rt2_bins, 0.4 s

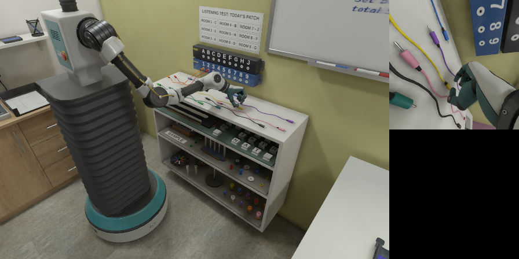R 534 -542 882, 5 -58 -81, 100 -1 6, 8, tips 17 30 106, 18 63 108, 6 44 74, -10 40 66, -21 39 59. Base. Camera -459 -1155 1549, 58 57 -58, 68 -73 -3

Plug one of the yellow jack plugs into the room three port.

0 128 128 124 128 128 128 233 128 128 128 128 128 128 128 128 128 128 128 128 128 128 128 128 128 128
